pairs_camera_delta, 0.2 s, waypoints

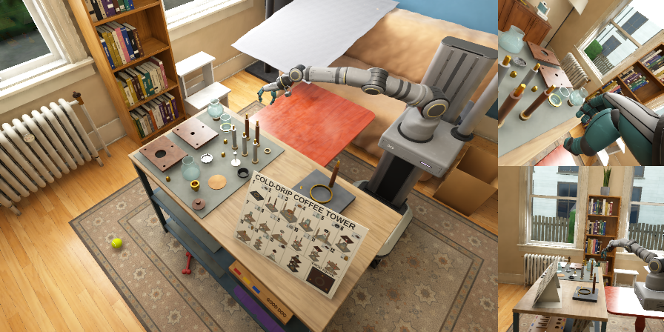R 83 -314 1413, -14 61 78, -94 -34 9, 38, tips 13 14 104, 18 64 105, 3 65 105. Base. Camera 1063, -1 -66 -75

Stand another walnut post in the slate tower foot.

position x=-1 y=+1 z=+0 grip=-1 thumb thumb_x=+1 thumb_y=+0 thumb_z=+0 index index_x=+0 index_y=+0 index_z=+0 | base forward=+28 left=-7 turn_left=-0.2
